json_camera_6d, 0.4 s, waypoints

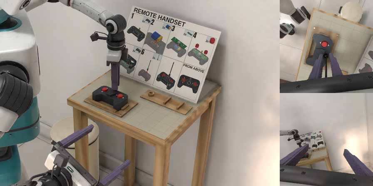R -88 145 1246, 58 -37 73, 72 65 -25, 128. L -96 -33 1831, -3 84 54, 13 -54 83, 22. Base. Camera 1051, 4 -84 -55
{"right": {"position": [-0.088, 0.145, 1.246], "rotation": [0.384, -0.663, -0.642, 0.717, 0.652, -0.245], "gripper": 0.128}, "left": {"position": [-0.096, -0.033, 1.831], "rotation": [-0.991, -0.099, 0.091, 0.130, -0.536, 0.834], "gripper": 0.022}, "base": [0.000, 0.000, 0.000]}

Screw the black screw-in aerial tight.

{"right": {"position": [-0.088, 0.145, 1.246], "rotation": [0.384, -0.664, -0.642, 0.717, 0.652, -0.245], "gripper": 0.128}, "left": {"position": [-0.095, -0.033, 1.831], "rotation": [-0.999, -0.032, -0.013, 0.006, -0.544, 0.839], "gripper": 0.022}, "base": [0.000, 0.000, 0.000]}
